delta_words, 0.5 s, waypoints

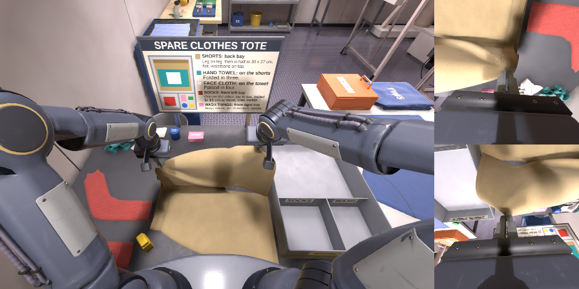R 136 478 420, 0 89 47, -100 0 0, 3. L -212 587 427, 0 98 18, -100 0 0, 4. Base. Head 0 49. Camera 785, 0 75 66, 100 0 0

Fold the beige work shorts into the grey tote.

R near 1 close 1 L up 1 near 1 open 2 B500500500 E500499
